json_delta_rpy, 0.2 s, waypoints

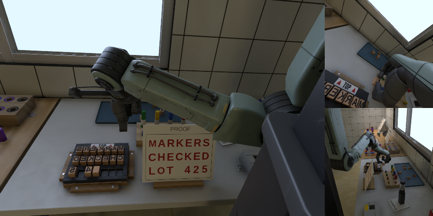R 225 389 84, 1 -10 -100, 97 22 -2, 7, tips 22 37 129, 24 73 131, 8 55 76, -13 52 67. Base. Camera -239 199 470, 83 14 -54, 22 -97 8

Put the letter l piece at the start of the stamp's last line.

{"arm": {"position": {"x": -102.8, "y": -28.5, "z": -5.9}, "rotation": {"roll": 0.5, "pitch": 1.4, "yaw": 1.2}, "grip": 0.00, "thumb": {"thumb_x": 0.6, "thumb_y": 7.5, "thumb_z": -3.0}, "index": {"index_x": 1.3, "index_y": -6.8, "index_z": -3.1}, "middle": {"middle_x": 0.0, "middle_y": 0.0, "middle_z": -0.1}, "ring": {"ring_x": 0.0, "ring_y": -0.9, "ring_z": 0.7}}, "base": {"forward": 0.4, "left": 0.0, "turn_left": 0.0}}
